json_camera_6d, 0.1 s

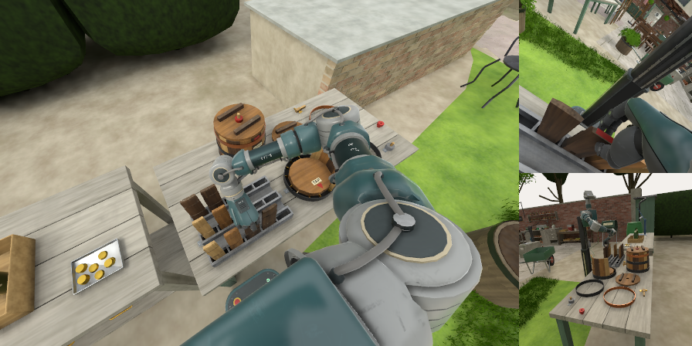R -32 162 646, 1 53 85, 53 72 -45, 10, tips 15 33 124, 24 58 125, 6 58 125, -10 40 62, -21 39 57. Base. Head -31 58. Camera 836, 0 -53 -85
{"arm": {"position": [-0.032, 0.162, 0.646], "rotation": [0.849, -0.453, 0.272, 0.528, 0.719, -0.451], "gripper": 0.010, "thumb": [0.015, 0.033, 0.124], "index": [0.024, 0.058, 0.125], "middle": [0.006, 0.058, 0.125], "ring": [-0.010, 0.040, 0.062], "little": [-0.021, 0.039, 0.057]}, "base": [0.000, 0.000, 0.000], "head": [-0.548, 1.008]}

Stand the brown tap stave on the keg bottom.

{"arm": {"position": [-0.032, 0.145, 0.619], "rotation": [0.849, -0.453, 0.272, 0.528, 0.720, -0.450], "gripper": 0.000, "thumb": [0.018, 0.057, 0.115], "index": [0.022, 0.046, 0.121], "middle": [0.005, 0.046, 0.119], "ring": [-0.010, 0.040, 0.059], "little": [-0.021, 0.039, 0.055]}, "base": [0.000, 0.000, 0.000], "head": [-0.548, 1.008]}
